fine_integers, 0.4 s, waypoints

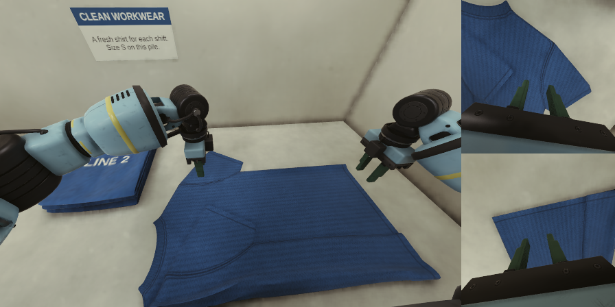R 485 -446 109, -1 0 -100, -100 0 1, 36. L 556 49 108, -1 0 -100, 100 1 -1, 37. Base. Head -6 43. Camera 207 -8 486, 73 -7 -68, -10 -99 0
48524,-44617,10867,22195,-22097,-167,3585,55569,4919,10820,-22135,-22254,84,3667,0,0,0,-1005,7519

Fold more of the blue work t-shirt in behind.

48513,-44611,10765,22190,-22092,-183,3586,55539,4918,10704,-22124,-22242,101,3667,1574,-339,18,-977,7511
